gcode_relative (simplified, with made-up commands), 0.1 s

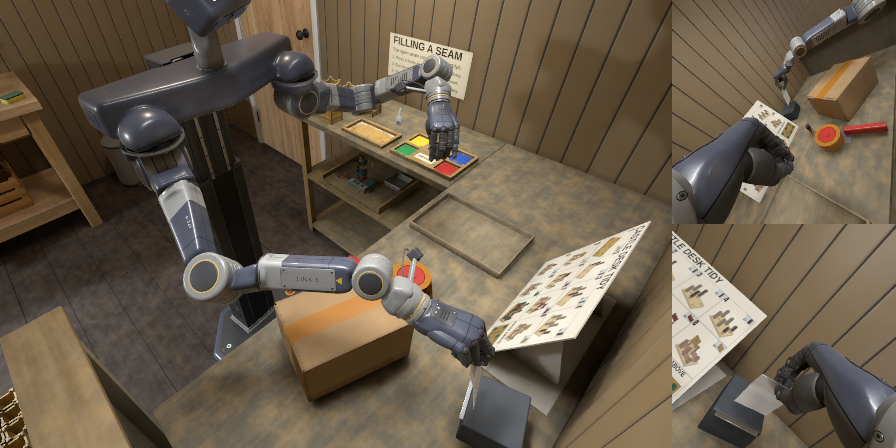R 790 -86 222, 46 9 -88, 87 17 47, 0, tips 15 40 123, 23 50 124, 6 52 124, -10 43 56, -22 41 51. L 456 346 296, 16 -21 -96, -62 73 -27, 0, tips 15 -41 124, 21 -51 126, 4 -50 125, -12 -51 122, -28 -91 109. Base. Camera 834 -491 862, -49 55 -67, 77 64 -3

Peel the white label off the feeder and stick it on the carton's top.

T1 G91 G1 X-7.0 Y0.7 Z3.9 A0.5 B-0.5 C1.5 S0.2
T2 G91 G1 X1.8 Y-7.8 Z-1.0 A-0.1 B0.1 C-0.5 S0.0
